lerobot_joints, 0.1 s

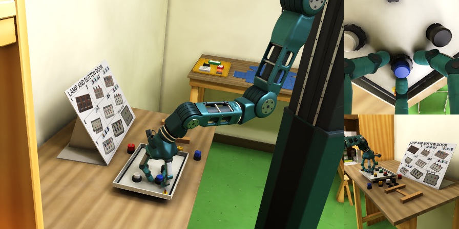R joints -4 8 85 -20 -59 -149, 490 -4 45, -1 0 -100, -92 38 1, 38, tips 0 -27 152, 24 14 153, -23 13 152. Torso joints 843. Base. Camera 861 838 696, -38 -82 -42, -92 38 9
{"j1.pos": -3.9, "j2.pos": 8.4, "j3.pos": 85.1, "j4.pos": -19.5, "j5.pos": -58.8, "j6.pos": -148.7, "grip.pos": 26, "thumb_x.pos": 0.0, "thumb_y.pos": -27.4, "thumb_z.pos": 152.0, "index_x.pos": 23.8, "index_y.pos": 13.8, "index_z.pos": 152.7, "middle_x.pos": -23.3, "middle_y.pos": 13.5, "middle_z.pos": 152.1, "t1.pos": 843.5, "forward.pos": 0.0, "left.pos": 0.0, "turn_left.pos": 0.0}

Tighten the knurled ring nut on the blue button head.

{"j1.pos": -1.4, "j2.pos": 7.1, "j3.pos": 86.6, "j4.pos": -9.5, "j5.pos": -54.6, "j6.pos": -164.7, "grip.pos": 26, "thumb_x.pos": 0.0, "thumb_y.pos": -28.0, "thumb_z.pos": 151.6, "index_x.pos": 23.6, "index_y.pos": 14.0, "index_z.pos": 152.8, "middle_x.pos": -23.3, "middle_y.pos": 14.0, "middle_z.pos": 152.2, "t1.pos": 843.5, "forward.pos": 0.1, "left.pos": 0.0, "turn_left.pos": 0.0}
